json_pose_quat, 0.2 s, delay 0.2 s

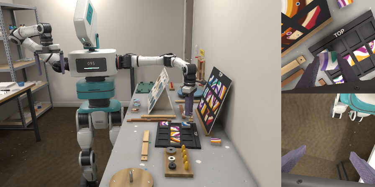R 308 -212 368, 0 0 -100, 0 100 0, 128. L 432 604 118, 1 0 -100, 83 -55 0, 50. Base. Camera 1624 281 633, -95 3 -31, 4 100 -4
{"right": {"position": [0.308, -0.212, 0.368], "rotation": [0.000, 0.000, 1.000, 0.000], "gripper": 0.128}, "left": {"position": [0.432, 0.604, 0.118], "rotation": [0.002, 0.881, 0.472, 0.002], "gripper": 0.050}, "base": [0.000, 0.000, 0.000]}

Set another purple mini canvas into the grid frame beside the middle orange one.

{"right": {"position": [0.306, -0.212, 0.368]}, "left": {"position": [0.431, 0.604, 0.119], "rotation": [0.002, 0.881, 0.472, 0.004], "gripper": 0.045}, "base": [0.068, -0.002, -0.062]}
